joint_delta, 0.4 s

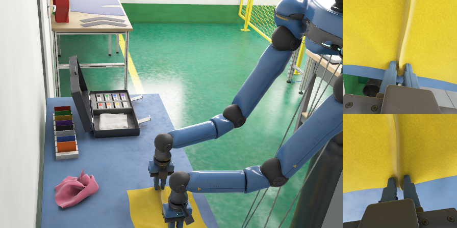R joints -13 24 62 -3 -87 -77, 565 -112 14, 1 -5 -100, 100 2 0, 17. L joints -10 22 65 -3 -88 -79, 561 146 14, 0 5 -100, -100 -2 0, 17. Torso joints 745. Base. Camera 893 1138 1102, -23 -83 -50, -97 23 8

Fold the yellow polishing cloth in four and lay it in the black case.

R500501497500502500494 L502502495501498498494 B500500500
